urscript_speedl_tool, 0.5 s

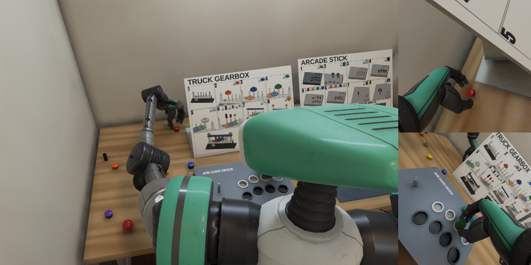R 202 709 665, 0 100 1, -51 -1 86, 17, tips 15 31 124, 24 63 125, 6 62 125, -10 43 56, -22 42 51. L -115 749 986, -1 100 0, -49 -1 -87, 40, tips 15 -19 124, 24 -74 126, 6 -75 126, -10 -40 66, -21 -39 59. Base. Camera 789, -1 63 78, 100 2 0

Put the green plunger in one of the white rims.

speedl(in_tool([0.003, -0.001, 0.011, 0.00, 0.00, 0.00]), a=5) # right
rq_move(250) # right
set_thumb([0.000, 0.000, 0.000]) # right
set_index([0.000, 0.000, 0.000]) # right
set_middle([0.000, 0.000, 0.000]) # right
set_ring([0.000, 0.000, 0.000]) # right
set_little([0.000, 0.000, 0.000]) # right
speedl(in_tool([0.000, -0.004, 0.034, 0.00, 0.00, 0.02]), a=5) # left
rq_move(148) # left
set_thumb([0.000, 0.000, 0.000]) # left
set_index([0.000, 0.000, 0.000]) # left
set_middle([0.000, 0.000, 0.000]) # left
set_ring([0.000, 0.000, 0.000]) # left
set_little([0.000, 0.000, 0.000]) # left
set_base([0.000, 0.000, 0.000])
